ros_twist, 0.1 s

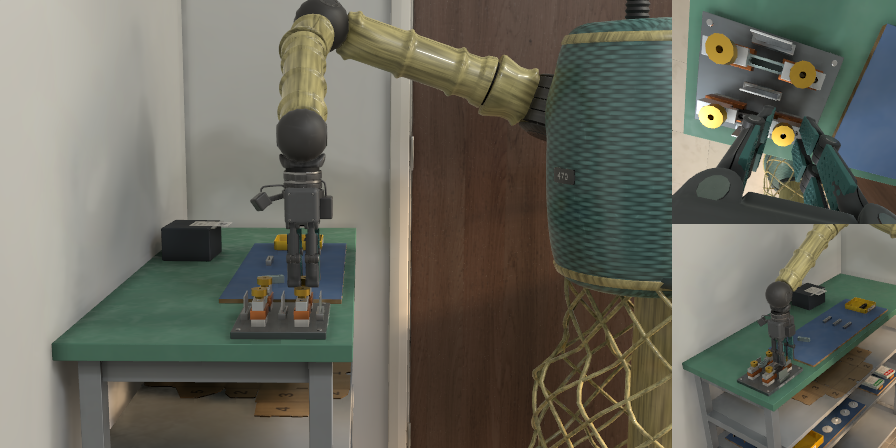R 715 -1 75, -1 0 -100, -41 -91 0, 33. Camera 1219 1398 394, -37 -92 -16, -93 37 0

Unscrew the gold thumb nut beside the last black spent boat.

twist: {linear: {x: 0.007, y: 0.004, z: 0.004}, angular: {x: -0.07, y: 0.00, z: -1.92}}
gripper: {position: 0.033}
